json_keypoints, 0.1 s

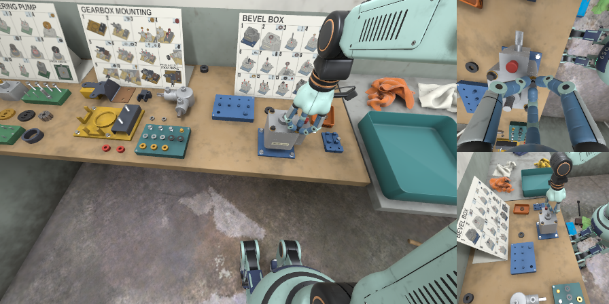R 396 -3 145, 0 0 -100, -90 44 0, 11, tips 0 -13 147, 11 7 147, -12 7 146. Camera 48 210 560, 53 0 -85, 0 -100 0
{"arm": {"points": [395.6, -3.0, 265.4, 409.3, -9.5, 145.4, 381.7, 4.2, 145.4], "thumb": [0.0, -12.9, 147.1], "index": [11.3, 6.8, 146.8], "middle": [-12.3, 6.9, 146.3]}}

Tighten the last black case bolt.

{"arm": {"points": [395.4, -2.0, 265.4, 405.6, -10.2, 145.4, 385.2, 7.0, 145.4], "thumb": [0.0, -12.9, 146.1], "index": [11.3, 5.8, 146.8], "middle": [-8.3, 4.9, 147.3]}}
